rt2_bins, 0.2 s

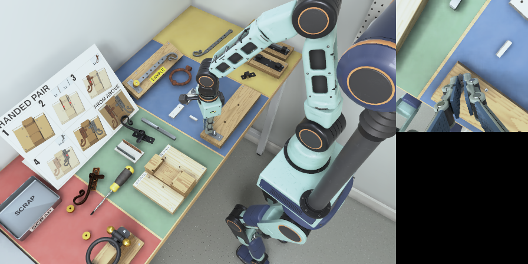R 362 107 54, 0 -1 -100, 85 -52 0, 8. Base. Camera -68 633 1045, 37 -41 -83, -74 -67 -1

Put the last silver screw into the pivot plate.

0 128 129 127 128 128 128 254 128 128 128
